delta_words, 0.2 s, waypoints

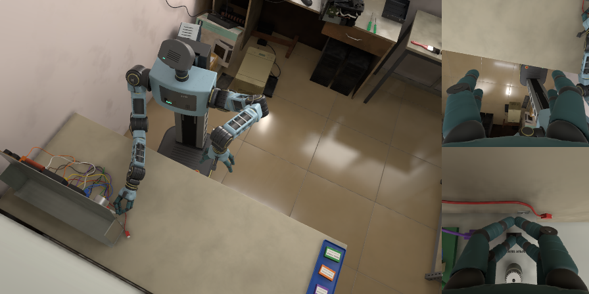R -377 1680 473, -37 55 -75, 90 1 -44, 0, tips 19 -8 131, 19 5 131, -19 8 131, -19 -5 131. L 92 1269 582, 0 100 0, -96 0 27, 112, tips 19 66 131, 19 -66 131, -19 -66 131, -19 66 131. Base. Camera 1730, 8 89 46, 100 -8 0

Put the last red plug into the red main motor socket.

R down 19 near 4 ccw 1t500502499i500496498m500496498r500504498 L right 0 B500500500
